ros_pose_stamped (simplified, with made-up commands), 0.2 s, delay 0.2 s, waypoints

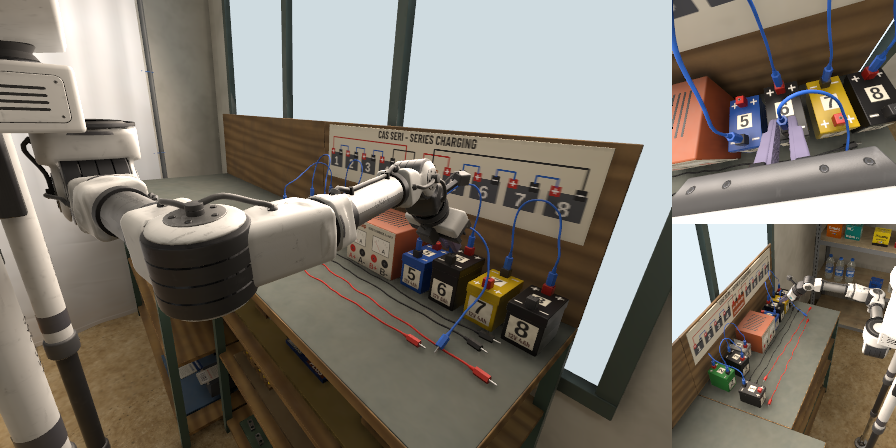R 821 -303 153, 71 1 -70, 2 -100 0, 13. Base. Camera 236 -636 410, 59 74 -33, 79 -61 4
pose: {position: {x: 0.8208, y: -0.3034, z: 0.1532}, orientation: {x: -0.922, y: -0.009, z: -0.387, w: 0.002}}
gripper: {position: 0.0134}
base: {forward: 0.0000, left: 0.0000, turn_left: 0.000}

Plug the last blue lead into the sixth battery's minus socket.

pose: {position: {x: 0.8222, y: -0.3036, z: 0.1401}, orientation: {x: -0.923, y: -0.008, z: -0.385, w: 0.002}}
gripper: {position: 0.0001}
base: {forward: -0.0006, left: 0.0004, turn_left: 0.000}
